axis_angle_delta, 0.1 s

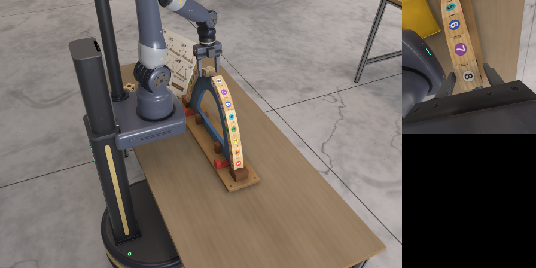R 316 49 347, 0 -14 -99, 100 2 0, 66. Base. Camera -226 -1152 1170, 29 69 -67, 92 -39 1

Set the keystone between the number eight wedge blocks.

position: 0.0 0.2 1.2; rotation: 0.91 0.39 0.14 0.1
base: 0.0 0.0 0.0
